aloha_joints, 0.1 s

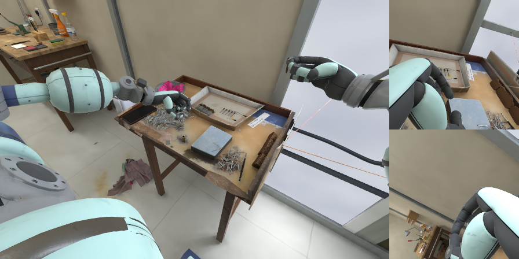R joints 55 13 -39 95 -99 43 -109, 562 125 359, -33 94 4, 94 34 -10, 0, tips 17 38 106, 20 51 108, 6 45 64, -10 42 57. L joints 25 88 -42 102 142 -28 -5, 507 379 133, 7 -77 -63, -100 -9 -1, 12, tips 17 -28 107, 18 -66 107, 6 -44 74, -10 -40 66. Torso joints 317. Camera 115 50 519, 59 45 -67, 60 -80 -1
[0.444, 1.540, -0.738, 1.783, 2.471, -0.483, -0.079, 0.12, 0.017, -0.028, 0.107, 0.018, -0.066, 0.107, 0.006, -0.044, 0.074, -0.010, -0.040, 0.066, 0.953, 0.221, -0.676, 1.657, -1.725, 0.752, -1.911, 0.00, 0.017, 0.038, 0.106, 0.020, 0.051, 0.108, 0.006, 0.045, 0.064, -0.010, 0.042, 0.057, 0.317]

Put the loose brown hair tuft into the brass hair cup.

[0.422, 1.504, -0.749, 1.665, 2.384, -0.571, -0.183, 0.12, 0.017, -0.028, 0.107, 0.018, -0.066, 0.107, 0.006, -0.044, 0.074, -0.010, -0.040, 0.066, 0.953, 0.221, -0.675, 1.656, -1.724, 0.752, -1.912, 0.00, 0.018, 0.041, 0.105, 0.020, 0.048, 0.106, 0.006, 0.045, 0.064, -0.010, 0.041, 0.058, 0.317]
